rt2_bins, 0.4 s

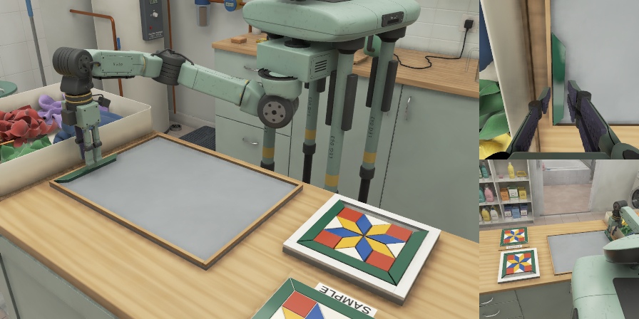R 757 -193 55, 0 0 -100, -17 99 0, 30. Base. Camera 1187 822 576, -62 -64 -46, -72 69 1

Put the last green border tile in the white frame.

0 128 128 124 128 128 128 191 128 128 128
